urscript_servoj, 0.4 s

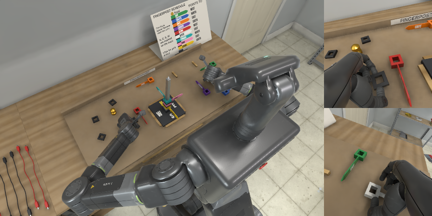R joints 15 42 -27 108 2 -104 125, 431 -393 39, 36 -2 -93, -6 -100 0, 25, tips 17 19 106, 16 74 108, 6 43 74, -10 40 66, -22 39 59. L joints 45 52 -79 113 15 -49 101, 440 142 23, 9 -43 -90, -98 -19 0, 17, tips 17 -24 107, 18 -68 107, 6 -43 70, -10 -41 62, -21 -40 56. Torso joints 340. Base. Camera -76 328 1004, 43 -31 -85, -57 -82 1
servoj([0.2632, 0.7266, -0.4739, 1.8901, 0.0273, -1.8153, 2.1739]) # right
rq_move(188) # right
set_thumb([0.017, 0.019, 0.106]) # right
set_index([0.016, 0.074, 0.108]) # right
set_middle([0.006, 0.043, 0.074]) # right
set_ring([-0.010, 0.040, 0.066]) # right
set_little([-0.022, 0.039, 0.059]) # right
servoj([0.7849, 0.9149, -1.3791, 1.9748, 0.2695, -0.8557, 1.7594]) # left
rq_move(210) # left
set_thumb([0.017, -0.024, 0.107]) # left
set_index([0.018, -0.068, 0.107]) # left
set_middle([0.006, -0.043, 0.070]) # left
set_ring([-0.010, -0.041, 0.062]) # left
set_little([-0.021, -0.040, 0.056]) # left
set_torso([0.340])
set_base([0.000, 0.000, 0.0000])

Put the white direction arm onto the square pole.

rq_move(187) # right
set_thumb([0.017, 0.019, 0.107]) # right
set_middle([0.006, 0.044, 0.074]) # right
set_little([-0.022, 0.040, 0.058]) # right
servoj([0.9888, 0.9191, -1.3602, 2.1653, 0.4999, -1.0600, 1.6905]) # left
rq_move(248) # left
set_thumb([0.017, -0.026, 0.105]) # left
set_index([0.018, -0.063, 0.106]) # left
set_middle([0.006, -0.043, 0.065]) # left
set_ring([-0.010, -0.041, 0.058]) # left
set_little([-0.021, -0.041, 0.054]) # left
set_base([0.000, 0.000, -0.0001])
